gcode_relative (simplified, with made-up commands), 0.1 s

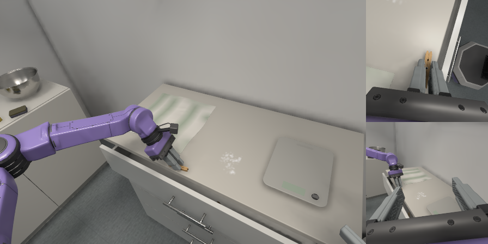R 461 -226 294, 59 80 -7, 78 -54 32, 94. L 556 205 20, 8 -52 -85, -99 -14 0, 12. Camera 239 -94 592, 59 46 -66, 53 -84 -11

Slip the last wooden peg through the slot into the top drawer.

T2 G91 G1 X0.1 Y-0.1 Z0.9 A0.3 B0.0 C0.0 S0.0
